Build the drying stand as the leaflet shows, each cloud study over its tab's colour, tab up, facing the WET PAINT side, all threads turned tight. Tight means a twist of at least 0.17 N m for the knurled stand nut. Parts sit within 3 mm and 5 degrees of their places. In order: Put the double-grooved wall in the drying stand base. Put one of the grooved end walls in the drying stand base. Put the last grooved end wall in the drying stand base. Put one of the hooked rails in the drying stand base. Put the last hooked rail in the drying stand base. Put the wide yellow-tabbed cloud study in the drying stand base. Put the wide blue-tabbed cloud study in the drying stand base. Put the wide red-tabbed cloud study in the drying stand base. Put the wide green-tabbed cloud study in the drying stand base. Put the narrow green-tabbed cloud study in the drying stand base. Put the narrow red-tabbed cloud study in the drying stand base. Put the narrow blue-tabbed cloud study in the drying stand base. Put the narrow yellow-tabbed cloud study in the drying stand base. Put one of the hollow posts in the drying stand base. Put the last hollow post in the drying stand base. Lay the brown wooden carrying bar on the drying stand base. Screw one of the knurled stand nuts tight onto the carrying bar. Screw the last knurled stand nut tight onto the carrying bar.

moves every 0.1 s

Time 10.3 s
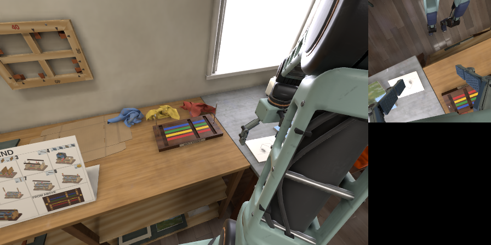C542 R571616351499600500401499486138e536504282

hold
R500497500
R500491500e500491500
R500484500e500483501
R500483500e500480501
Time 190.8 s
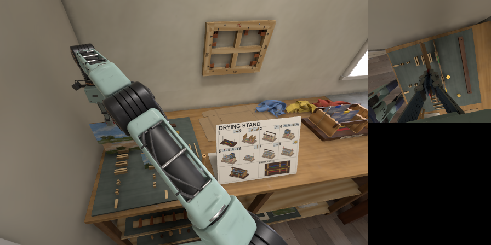C542 R417613382500600494482506598003e471550317

R537466509500501500500
R545476511500501499500
R551487512
R552497513501500499500
R552504513
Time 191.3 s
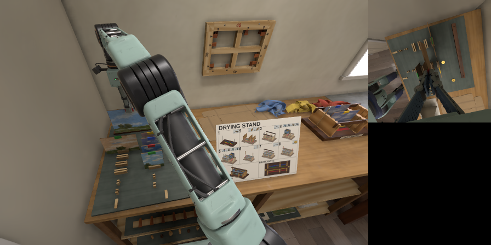C542 R438602387500600494483506598003e483535315

R553508513
R553510513500500499500
R552511513
R551510513501500499500
R552511512501501498500
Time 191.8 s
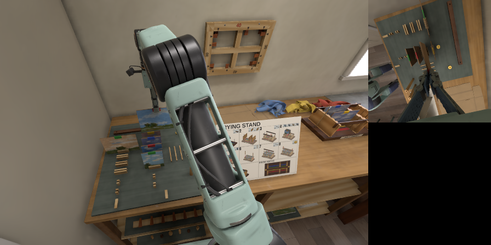C542 R469608395501600496483505598003e495527315

R546509510
R537508509
R521504506
R507501502
hold
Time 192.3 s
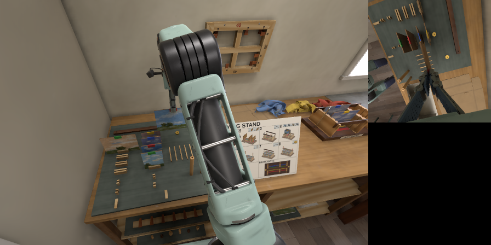C542 R485611398502600496484504599003e500526316

hold
hold
B500499500
B500497500
B500494500
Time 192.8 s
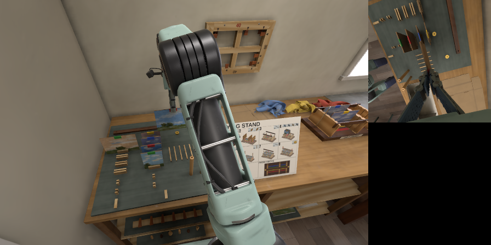C542 R485611398503600496484504599003e500526316

B500491500
B500489500
B500487500
B500484500
B500482501
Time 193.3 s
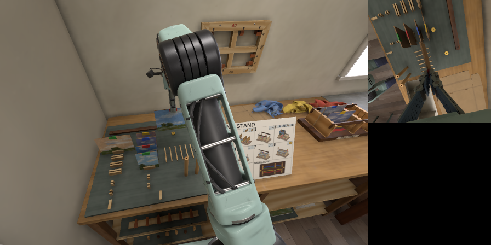C542 R485611398503600496484504599003e499526316

B500480501
B500478500
B500475500
B500473500
B500472501
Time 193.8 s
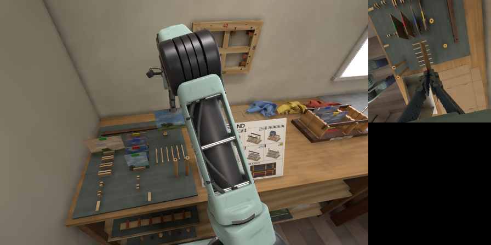C542 R485611398502600496484504599003e498526316

B500470501
B500469500
B500467500
B500466500
B500464501
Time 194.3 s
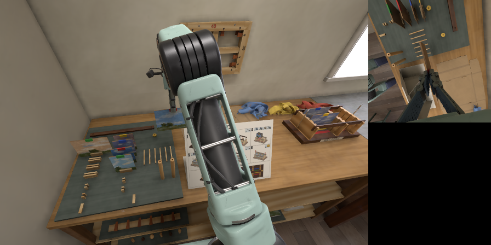C542 R485611398502600496484504599003e498526316

B500464501
B500462501
B500461500
B500461500
B500460501
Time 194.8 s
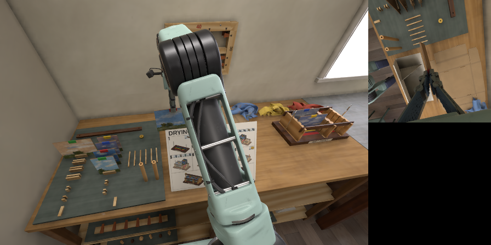C542 R485611398502600496484504599003e500526316

B500460501
B500459501
B500459500
B500460500
B500460501
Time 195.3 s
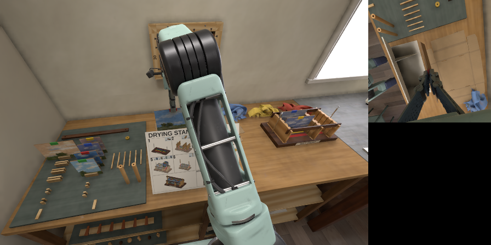C542 R485611398502600496484504599003e498526316

B500460501
B500461501
B500461500
B500462500
B500463500
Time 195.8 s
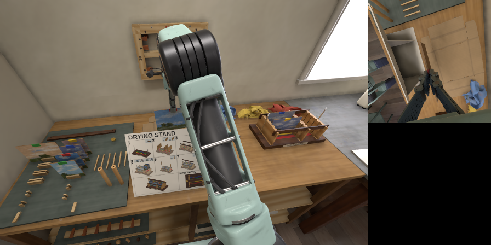C542 R485611398502600496484504599003e498526316

B500464501
B500465501
B500467501
B500468500
B500470500
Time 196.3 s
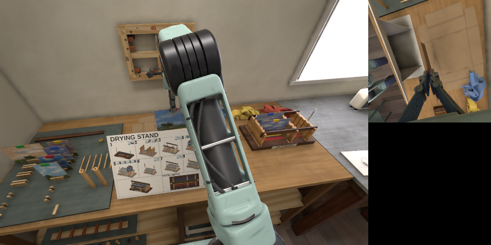C542 R485611398502600496484504599003e498526316

B500472500
B500474501
B500476501
B500478500
B500479500
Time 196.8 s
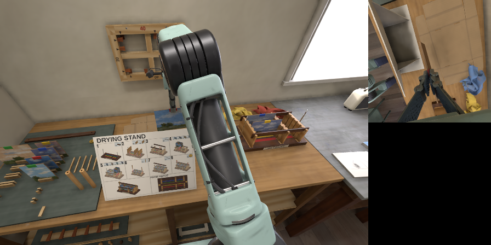C542 R485611398502600496484504599003e499526316

B500481500
B500484500
B500486500
B500489501
B500491500
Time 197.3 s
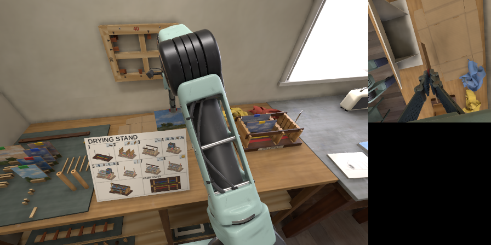C542 R485611398502600496484504599003e499526316

B500493500
hold
B500499500
hold
hold
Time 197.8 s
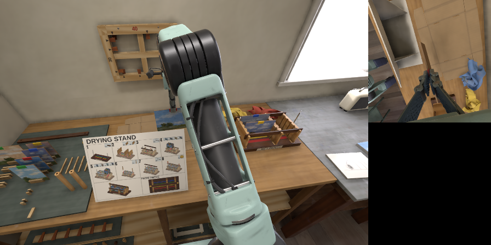C542 R485611398503600496484504599003e500526316

hold
R517499501
R535497503
R548496504501500500500
R551496504
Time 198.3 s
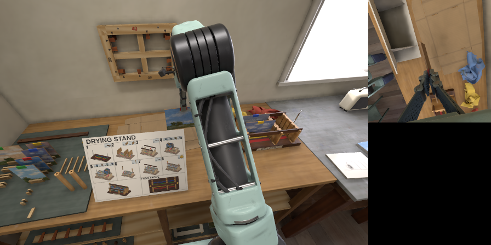C542 R500610399502600497484503599003e505524316

R552496504
R552496504500501499500
R553496504
R553496504501500499500
R552496504501500499500
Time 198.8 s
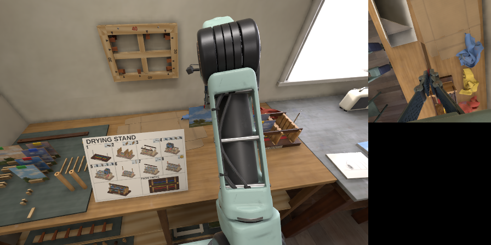C542 R528608402503600498485502599003e515522317

R552496504
R552497504
R552497504501500499500
R550497504
R549497504
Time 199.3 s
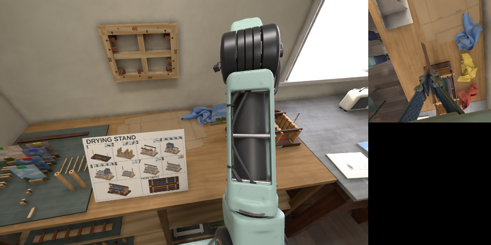C542 R556606404504600499485502599003e526525321

R549499504501501499500
R549499504
R549500504
R550501504
R549504504501500499500
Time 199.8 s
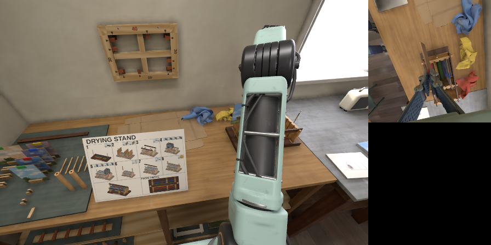C542 R582606406504600500486501599003e539532326

R548506504
R547510504
R545515504501500499500
R535522503
R523525502
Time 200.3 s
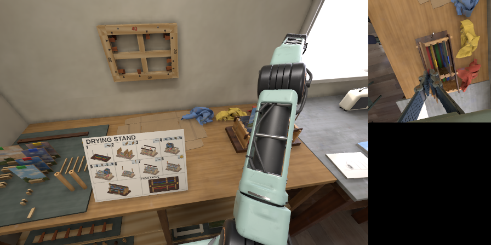C542 R603613408505600501486500599003e554544332

R510516501
R503505501
hold
R499500500
R499501500
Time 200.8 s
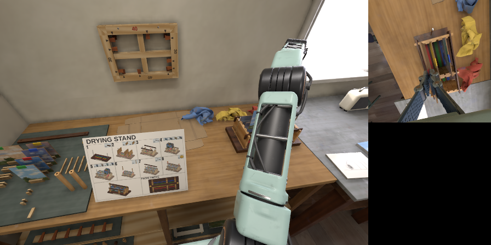C542 R606618408506600501486500599003e556546333

R500505500
R500508499
R499510499
R498507500
R497504500
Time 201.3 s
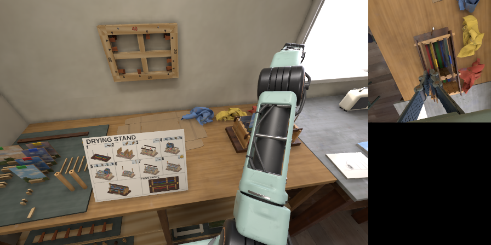C542 R606622408506600501486500599003e555546333

R496503499
R497504499500500501500
R500506500
R503508501500500502500
R504510501500500503500
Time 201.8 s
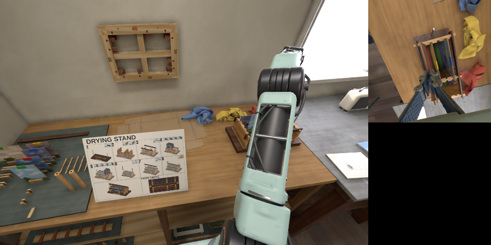C542 R606625408503600501486499599003e556547333

R505514500500500504500
R506520500500500504500
R504527501
R502531501
R500531500
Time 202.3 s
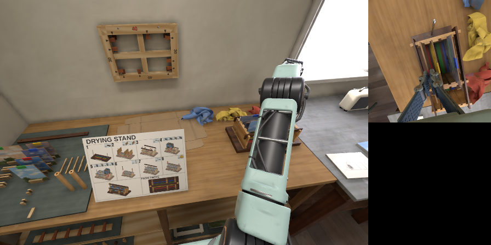C542 R608638408499600501486499599003e560554335

R499528500
R500520500
R500512500
R500506500
hold
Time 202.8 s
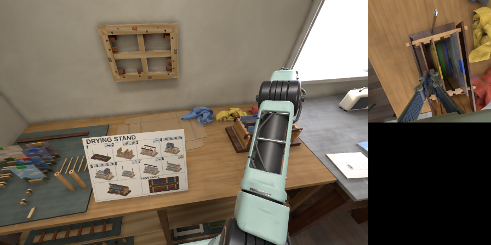C542 R607646408499600501486499599003e560557336

hold
R500500500499500500514
hold
hold
hold
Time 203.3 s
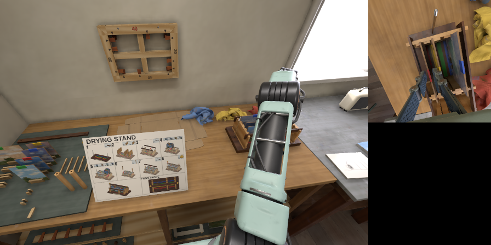C542 R607646408499600500486500599020e560557337

R500496500
R500482500
R497467500
R485462498
R470465498
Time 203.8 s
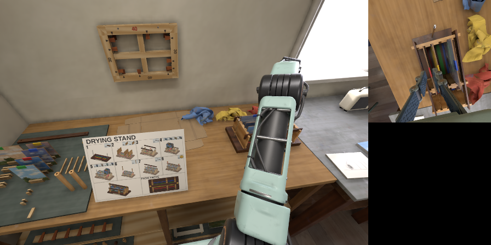C542 R603633408499600500486499599020e558552335

R457475497500500500500
R451485496
R449493496
R448497497
R448500496
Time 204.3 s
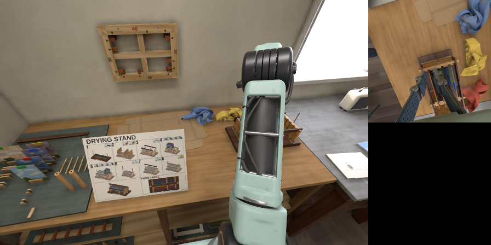C542 R579627406499600501486499599020e542536329

R447502496
R447504496
R447505497
R447506497500499500500
R448506496
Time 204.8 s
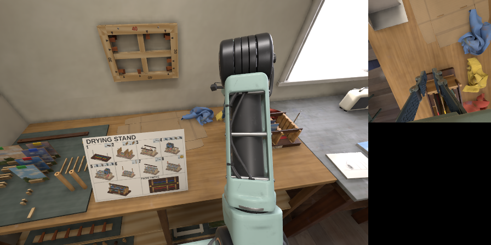C542 R548630404500600501485499599020e527529325

R447507496
R447507496
R448508496
R448507496
R448507496
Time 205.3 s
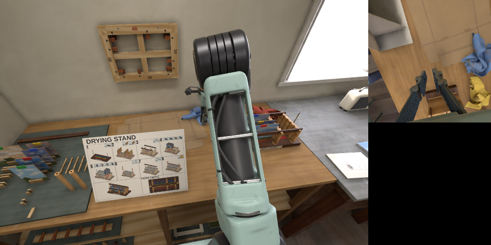C542 R520633402500600500485500599020e514527322

R447507497
R448508497
R448508497500499501500
R448508496
R449507496
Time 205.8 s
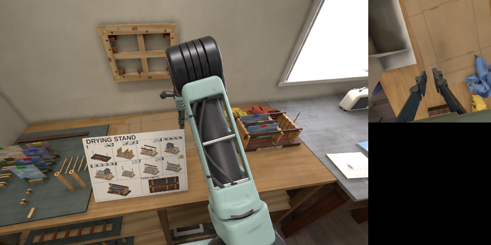C542 R491638400500600500484500599020e502530321

R454506496
R463505497
R479503499
R493501500
hold
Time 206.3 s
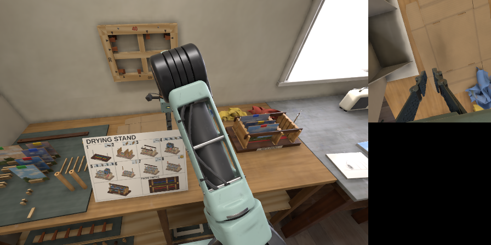C542 R478639399500600500484500599020e495533321

hold
hold
B500501500
B500503500
B500506500
B500509500
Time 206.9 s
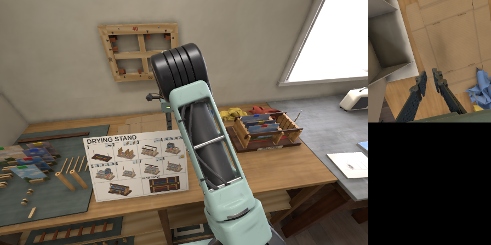C542 R478639399499600500484500599020e495532321

B500511500
B500513500
B500515500
B500517500
B500519500
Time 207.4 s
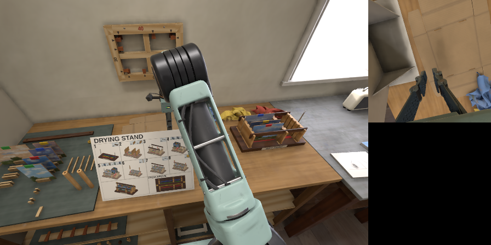C542 R479639399499600500484500599020e495532321

B500521500
B500523500
B500525500
B500527500
B500529500
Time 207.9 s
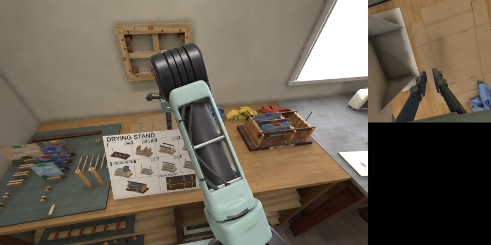C542 R479639399499600500484500599020e495532321

B500531500
B500533500
B500534500
B500534500
B500535500
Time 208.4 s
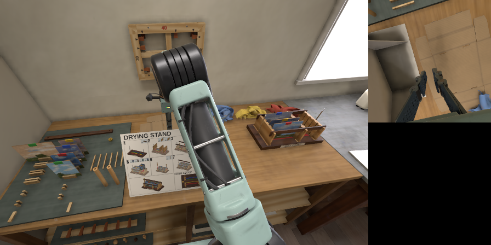C542 R479639399499600500484500599020e494532320

B500537500
B500538500
B500539500
B500540500
B500540500
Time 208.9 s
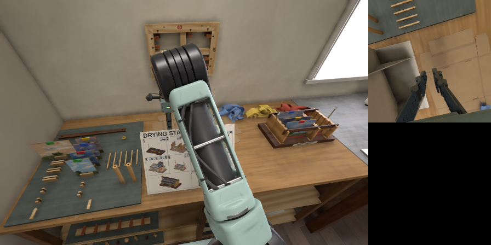C542 R479639399499600500484500599020e495532321

B500540500
B500540500
B500541500
B500541500
B500541500
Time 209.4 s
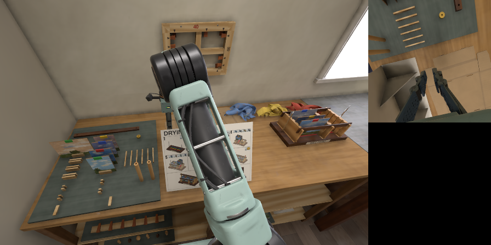C542 R479639399499600500484500599020e495532321

B500540500
B500539500
B500539500
B500538500
B500538500
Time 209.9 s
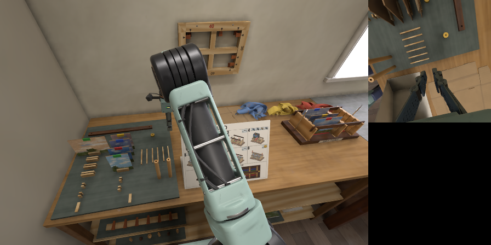C542 R479639399499600500484500599020e495532321

B500536500
B500535500
B500533500
B500532500
B500531500
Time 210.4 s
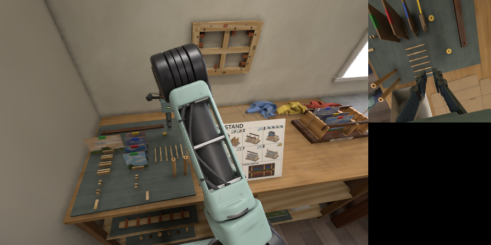C542 R479639399499600500484500599020e496532321

B500530500
B500528500
B500526500
B500524500
B500522500
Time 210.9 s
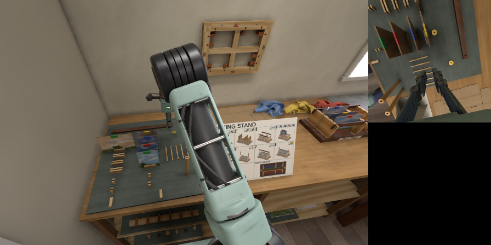C542 R479639399499600500484500599020e496532321

B500520500
B500518500
B500516500
B500513500
B500511500
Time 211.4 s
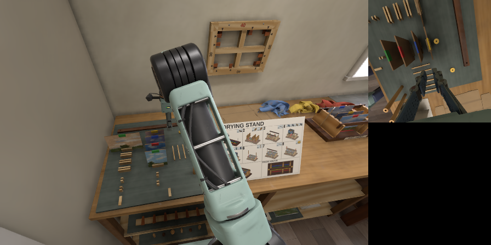C542 R479639399499600500484500599020e495532321

B500509500
B500506500
B500504500
hold
hold
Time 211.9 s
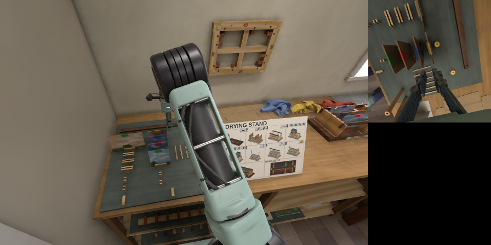C542 R479639399499600500484500599020e495532321

hold
R484500499
R467501497
R454502496
R452501496
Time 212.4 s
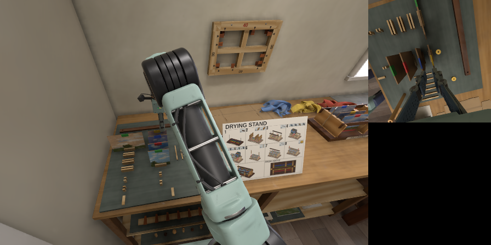C542 R469640398499600500484500599020e490535320

R450501496
R450502496
R450502496
R449502495
R450501495
